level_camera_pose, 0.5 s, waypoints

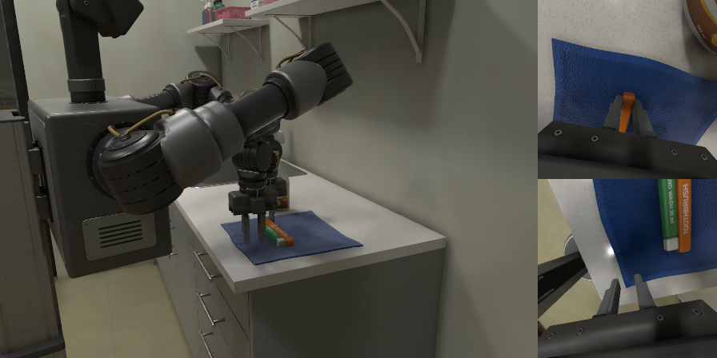R -44 422 1002, 0 100 0, 93 0 36, 26. L -13 457 1223, 0 100 0, 93 0 37, 19. Base. Camera 1392, 0 26 97, 100 2 0
R489606501500600500593500536026 L497614556500600500593500537019 B500500500

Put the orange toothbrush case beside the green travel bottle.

R489607500500600500593500537026 L497614556501600500593499537034
